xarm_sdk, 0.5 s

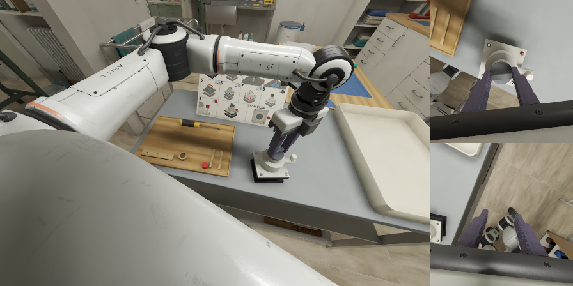R 340 -320 265, 0 0 -100, -80 -60 0, 56. L 466 6 144, 0 0 -100, 82 -57 0, 43. Base. Head 32 52. Camera 133 39 526, 52 32 -79, 53 -85 0
right.set_servo_cartesian([340.0, -320.3, 265.3, 179.8, 0.1, -52.9])
right.set_gripper_position(369)
left.set_servo_cartesian([465.6, 6.4, 144.0, -180.0, 0.2, 55.3])
left.set_gripper_position(285)
base.move(0.0, 0.0, 0.0)
head.move(32.0, 52.3)

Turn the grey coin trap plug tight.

right.set_servo_cartesian([340.4, -320.2, 265.3, 179.8, 0.1, -52.9])
left.set_servo_cartesian([465.6, 6.3, 140.7, -180.0, 0.2, -9.9])
left.set_gripper_position(221)
